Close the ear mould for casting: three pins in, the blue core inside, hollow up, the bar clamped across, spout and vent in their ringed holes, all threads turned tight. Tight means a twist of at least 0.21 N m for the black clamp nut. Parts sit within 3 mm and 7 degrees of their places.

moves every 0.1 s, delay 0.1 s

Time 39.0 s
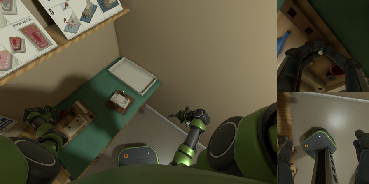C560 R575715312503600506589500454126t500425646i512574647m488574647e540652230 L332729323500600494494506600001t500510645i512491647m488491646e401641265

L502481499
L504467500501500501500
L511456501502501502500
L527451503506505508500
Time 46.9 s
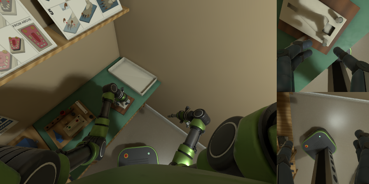C560 R575715312503600506589500454126t500425646i512574647m488574647e539652229 L465713348492599510599509490044t500531646i512470646m488470647e444653258

L450480468532495497500
L438483463522491499500
L430487460512488501500
L425491459504485502500
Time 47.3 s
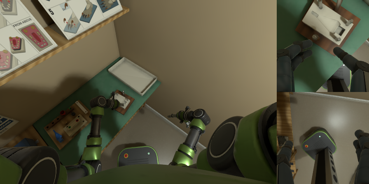C560 R575715312503600506589500454126t500425646i512574647m488574647e540652230 L453706341495591541600506497044t500531646i512470646m488470647e443655233

L423495458500484502500
L423499457498483503500
L422501456497482503500
L422503456497482504500
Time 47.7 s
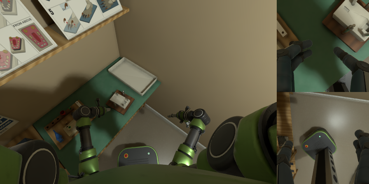C560 R575715312503600506589500454126t500425646i512574647m488574647e540652230 L429704328488590543599507513044t500531646i512470646m488470647e449653222

L422504455497482504500
L422506456497482504500
L422507456497482504500
L421509457497482504500
